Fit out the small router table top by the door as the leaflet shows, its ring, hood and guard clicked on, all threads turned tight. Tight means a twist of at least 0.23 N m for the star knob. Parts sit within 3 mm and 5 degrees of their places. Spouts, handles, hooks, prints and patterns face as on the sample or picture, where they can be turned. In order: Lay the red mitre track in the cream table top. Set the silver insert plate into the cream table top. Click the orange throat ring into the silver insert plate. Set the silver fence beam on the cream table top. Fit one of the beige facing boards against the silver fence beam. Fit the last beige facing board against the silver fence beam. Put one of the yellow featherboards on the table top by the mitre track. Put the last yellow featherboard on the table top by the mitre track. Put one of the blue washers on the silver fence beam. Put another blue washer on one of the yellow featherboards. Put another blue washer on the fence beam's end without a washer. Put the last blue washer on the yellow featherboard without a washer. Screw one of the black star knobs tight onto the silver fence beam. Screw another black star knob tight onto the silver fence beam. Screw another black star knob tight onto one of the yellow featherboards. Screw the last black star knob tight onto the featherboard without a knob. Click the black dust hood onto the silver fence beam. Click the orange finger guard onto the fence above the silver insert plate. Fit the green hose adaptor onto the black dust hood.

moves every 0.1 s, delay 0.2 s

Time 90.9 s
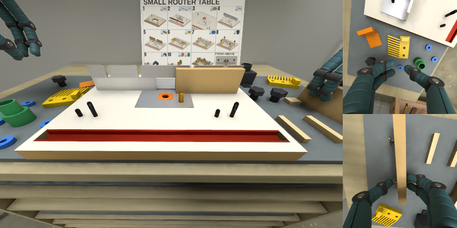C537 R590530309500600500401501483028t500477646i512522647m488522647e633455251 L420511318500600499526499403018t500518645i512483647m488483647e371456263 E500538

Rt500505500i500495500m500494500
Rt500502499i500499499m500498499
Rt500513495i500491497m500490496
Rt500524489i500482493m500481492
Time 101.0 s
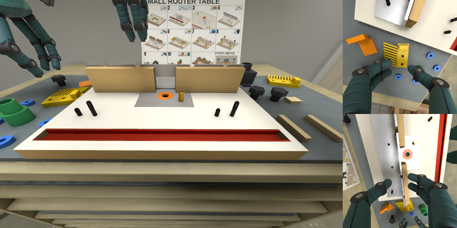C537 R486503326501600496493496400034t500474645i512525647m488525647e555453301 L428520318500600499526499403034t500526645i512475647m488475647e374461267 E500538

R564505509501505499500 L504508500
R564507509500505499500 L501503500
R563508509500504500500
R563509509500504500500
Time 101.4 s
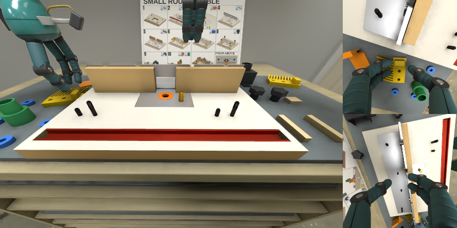C537 R515504330500600497485497401034t500474645i512525647m488525647e580454298 L435528318500600499526499403034t500526645i512475647m488475647e378467271 E500538

R563510509501505500500
R563511509501505500500
R563512509500505500500
R563513509500505500500
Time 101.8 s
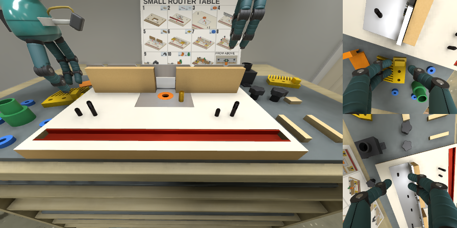C537 R542508333500600498479498402034t500474645i512525647m488525647e601455289 L435528318500600499526499403034t500526645i512475647m488475647e377467271 E500538

R562515509501505499500
R562516509501504499500
R561518509501504500500
R559520509501505500500
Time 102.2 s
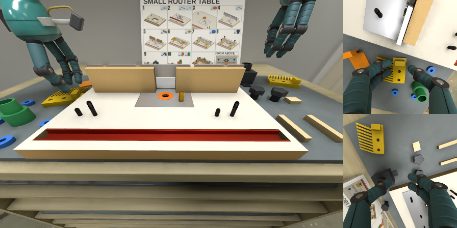C537 R570514337500600499471499404034t500474645i512525647m488525647e615457278 L435528318500600499526499403034t500526645i512475647m488475647e377467271 E500538

R551521507501504500500
R541520506501503500500
R526517504
R513512502500501499500
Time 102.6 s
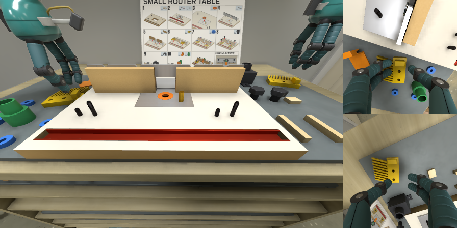C537 R595522341499600500465500406034t500474645i512525647m488525647e621459271 L435528318500600499526499403034t500526645i512475647m488475647e377467271 E500538

R504507501
R501503500
hold
R500500500
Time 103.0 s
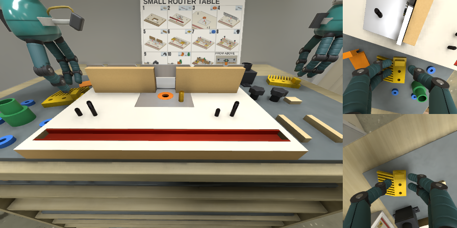C537 R603528342500600500464500407034t500474645i512525647m488525647e622461270 L435528318500600499526499403034t500526645i512475647m488475647e377467271 E500538

hold
hold
R500507500 L500508500
R501514500 L501514500
R501516500 L501516500499500501500
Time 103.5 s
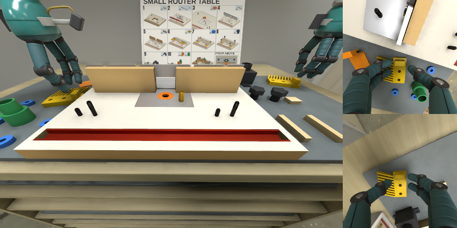C537 R603528342500600500464500407034t500474645i512525647m488525647e622461270 L435528318500600499526499403034t500526645i512475647m488475647e377467271 E500538

R500512501 L500513500
R500507500 L500507500
L500502500
hold
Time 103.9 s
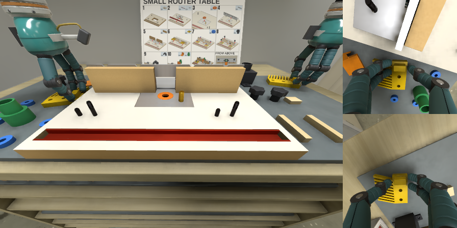C537 R603534342500600500464500407034t500474645i512525647m488525647e622464271 L435534318499600498526498403034t500526645i512475647m488475646e378470272 E500538

Rt500503500i500496500m500495500 Lt500497500i500504500m500504500
Rt500504500i500495500m500494500 Lt500496500i500505500m500505500
Rt500504500i500495500 Lt500496500i500505500
Rt500504501i500495500m500494500 Lt500496500i500505500m500504500
